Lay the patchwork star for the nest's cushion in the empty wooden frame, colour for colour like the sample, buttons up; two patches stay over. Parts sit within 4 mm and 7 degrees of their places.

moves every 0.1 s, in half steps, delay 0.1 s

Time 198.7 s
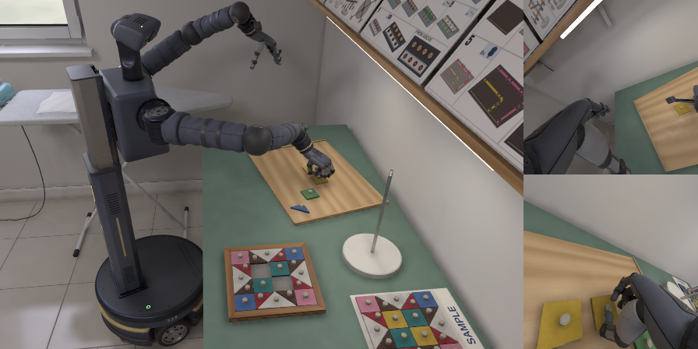C534 R561728581504600499595496469009t518530607i518564608m506544574r490540566l478539560e499654521 L506633636500600500413500450096t515512623i521394624m504394625r487393622l472396602e431617676

Ri501494500
Rt500502500i501495500
Rt500499499i500499499
Rt500501498i500497498m500500499r500500499l500501499
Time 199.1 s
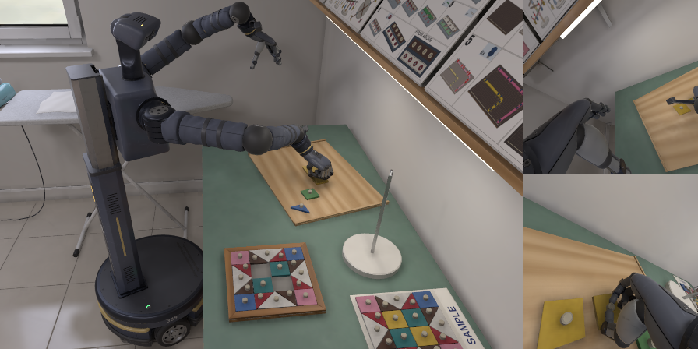C534 R561729581504600499595496469004t518532607i519558609m506544574r490540566l478539560e499654522 L506633636500600500413500450096t515512623i521394624m504394625r487393622l472396602e431616676

Rt500504497i500495497m500500497r500500497l501500497
Rt501506498i501495497l501501497
R498488501m500500497r500500497
R499478498t500506498i501493497m500500497r500500497l501501497
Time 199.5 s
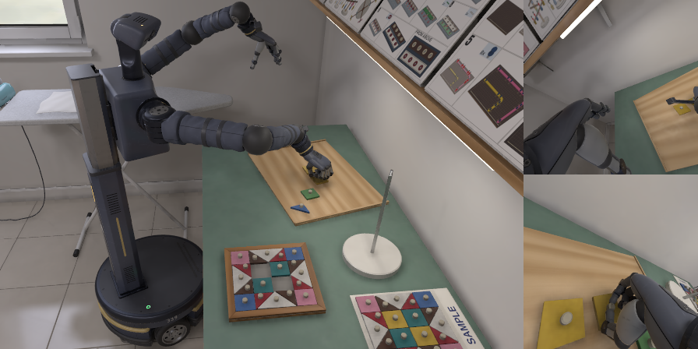C534 R561729581504600499595496469003t518533606i518558608m507544572r490540564l479539557e499654522 L506633636500600500413500450096t515512623i521394624m504394625r487393622l472396602e431616676

R499468496m500500497
R495466488m500500497r500500497l500500498
R488466468500502500500m500500497r500500497l500500498
R481474445
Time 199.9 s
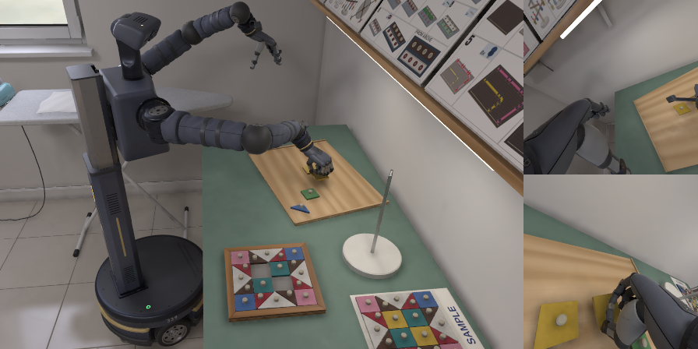C534 R561723579504600499595495469002t518533606i518558608m507544568r490540560l479540554e498652519 L506633636500600500413500450096t515512623i521394624m504394625r487393622l472396602e431616676

R474484422500504500500m500500497r500501498l500501498
R470494407500506500500
R468500403500506500500
R470500404498504501500m500501498r500501499l500501499
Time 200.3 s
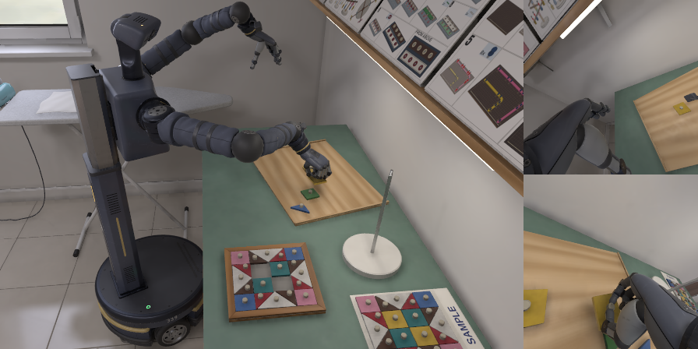C534 R556719564505600499594495466002t518533606i518558608m507544565r490541558l479541552e491652505 L506633636500600500413500450096t515512623i521394624m504394625r487393622l472396602e431616676

R470500404498504501500
R468500403500506500500
R468500403500506500500t501505497r499501499
R468500403500506500500
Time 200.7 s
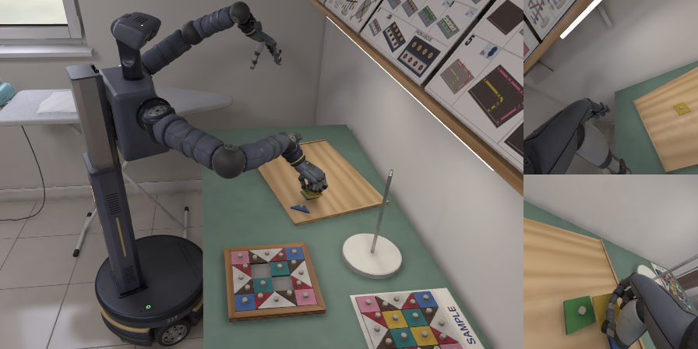C534 R550720543505600498593495463003t518533606i518558608m507545563r490542557l478542551e478655489 L506633636500600500413500450096t515512623i521394624m504394625r487393622l472396602e431616676

R468500403500506500500
R467500404498506501500
R468500406498506501500e420526461
R470500404500506500500e417532463
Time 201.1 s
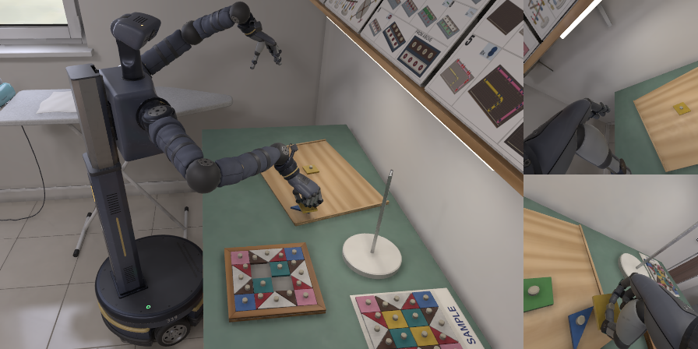C534 R543720522504600498591495459003t518533606i518558608m507545563r490542556l478542551e461658477 L506633636500600500413500450096t515512623i521394624m504394625r487393622l472396602e431616676

R468500403501506502500
R467500401
R468500403500506500500
R470500404499506498500
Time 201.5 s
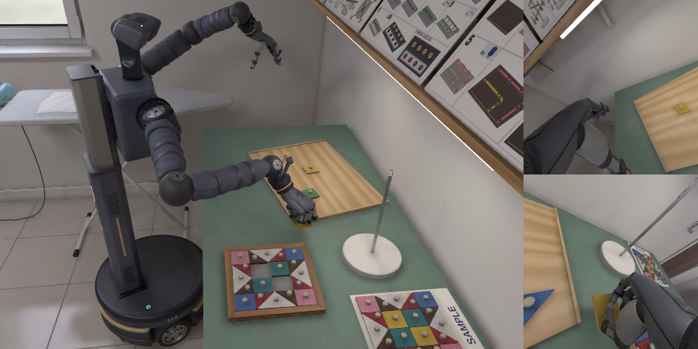C534 R536720501503600498589496455003t518533606i518558608m507545563r490542556l478542551e444664470 L506633636500600500413500450096t515512623i521394624m504394625r487393622l472396602e431616676

R470500404499506498500e433516490
R468498403500506500500e435514493
R467500404500506500500e444510496
R468500403500506500500e451506498
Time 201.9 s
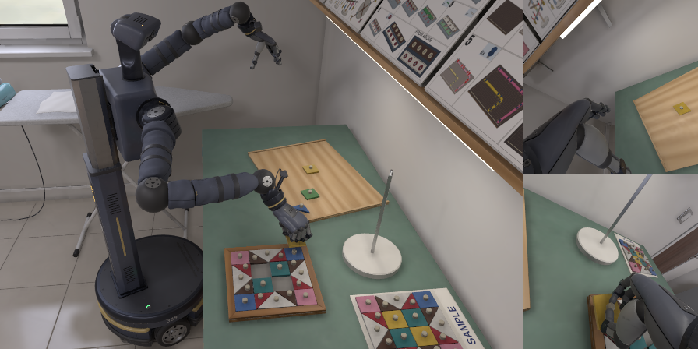C534 R530720480504600498587496451003t518533606i518558608m507545563r490542556l478542551e429667467 L506633636500600500413500450096t515512623i521394624m504394625r487393622l472396602e431616676

R468500403500506500500e455506500
R468498406e463502500
R470504414497504500500e472502501
R477508428499504498500e480504501
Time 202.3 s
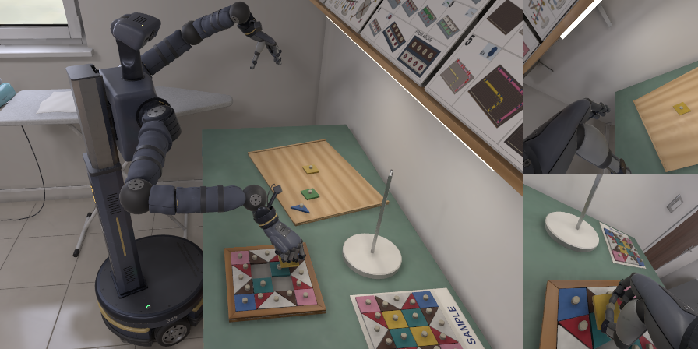C534 R523720459504600498585496448003t518533606i518558608m507545563r490542556l478542551e419668467 L506633636500600500413500450096t515512623i521394624m504394625r487393622l472396602e431616676

R485514449500504500500e490502501
R489518469e496504501
R495518486
R498514494
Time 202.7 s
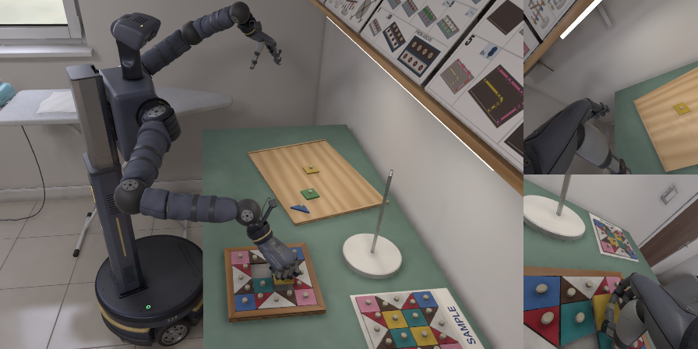C534 R519723447504600498584496446003t518533606i518558608m507545563r490542556l478542551e417669467 L506633636500600500413500450096t515512623i521394624m504394625r487393622l472396602e431616676

R500508500
hold
hold
hold
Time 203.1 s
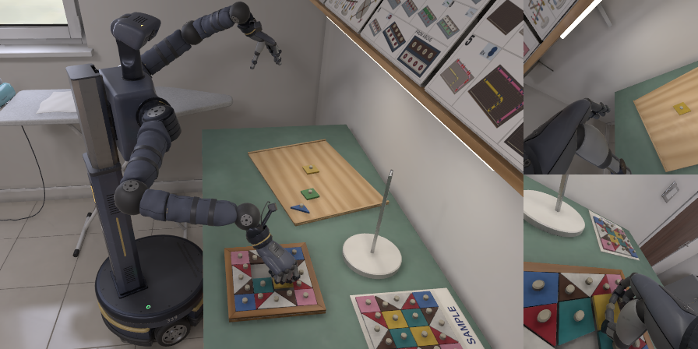C534 R519725447504600497584496446003t518533606i518558608m507545563r490542556l478542551e417669467 L506633636500600500413500450096t515512623i521394624m504394625r487393622l472396602e431616676

R498500501507502508500
R500502500512502514500
R503504500509500513500
R503508500506500510500
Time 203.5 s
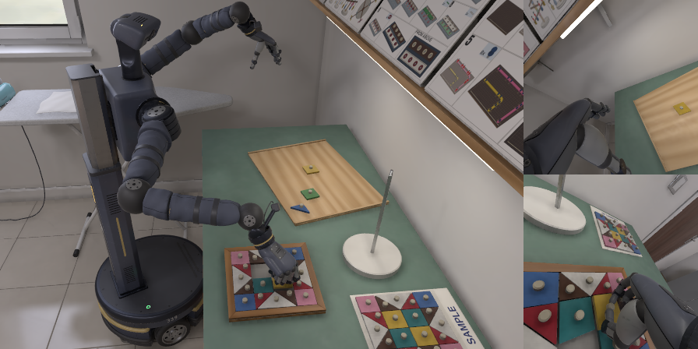C534 R519725447498600503584504445003t518533606i518558608m507545563r490542556l478542551e419668467 L506633636500600500413500450096t515512623i521394624m504394625r487393622l472396602e431616676

R502506499
R505504496
R502504496495500494500
R500506500492500488500
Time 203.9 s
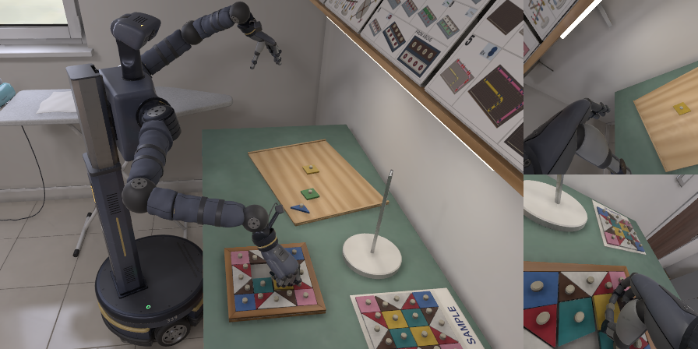C534 R520726446494600504583507445003t518533606i518558608m507545563r490542556l478542551e422667467 L506633636500600500413500450096t515512623i521394624m504394625r487393622l472396602e431616676

R497508503491500487500
R497506503492500488500
R496504501493500492500
R498502501497500497500
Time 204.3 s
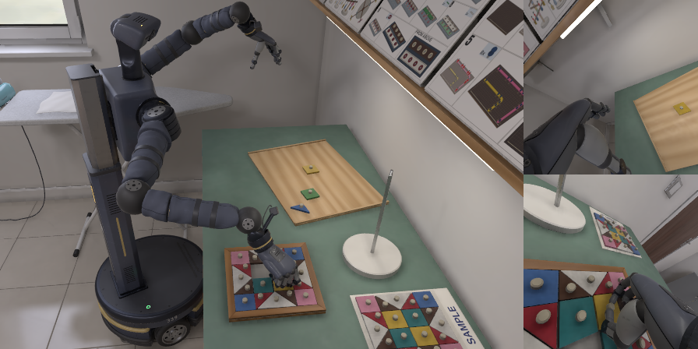C534 R520728446503600498584496445003t518533606i518558608m507545563r490542556l478542551e418669467 L506633636500600500413500450096t515512623i521394624m504394625r487393622l472396602e431616676

R498502501
hold
Rt499505498
hold
